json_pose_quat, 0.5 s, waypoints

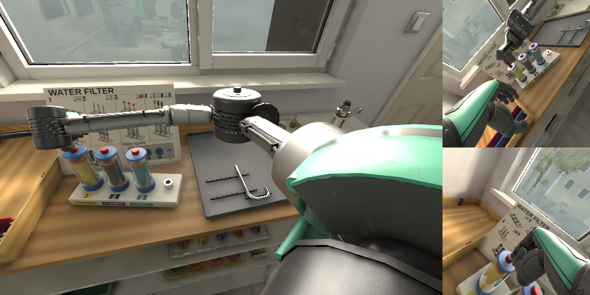R 647 -69 200, 35 -1 -94, 90 -28 34, 0, tips 21 44 80, 17 48 125, 6 43 74, -10 40 67, -22 39 60. L 496 154 261, -1 0 -100, -58 81 0, 50, tips 15 -14 124, 21 -79 125, 4 -79 125, -12 -80 122, -27 -82 109. Base. Head -45 37. Camera 94 -62 540, 52 -57 -64, -71 -70 5
{"right": {"position": [0.647, -0.069, 0.200], "rotation": [0.111, 0.787, 0.591, 0.140], "gripper": 0.000, "thumb": [0.021, 0.044, 0.080], "index": [0.017, 0.048, 0.125], "middle": [0.006, 0.043, 0.074], "ring": [-0.010, 0.040, 0.067], "little": [-0.022, 0.039, 0.060]}, "left": {"position": [0.496, 0.154, 0.261], "rotation": [0.006, 0.305, -0.952, 0.001], "gripper": 0.050, "thumb": [0.015, -0.014, 0.124], "index": [0.021, -0.079, 0.125], "middle": [0.004, -0.079, 0.125], "ring": [-0.012, -0.080, 0.122], "little": [-0.027, -0.082, 0.109]}, "base": [0.000, 0.000, 0.000], "head": [-0.792, 0.643]}

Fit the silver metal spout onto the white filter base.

{"right": {"position": [0.597, -0.124, 0.240], "rotation": [0.099, 0.725, 0.670, 0.122], "ring": [-0.010, 0.040, 0.066]}, "left": {"middle": [0.004, -0.080, 0.125]}}
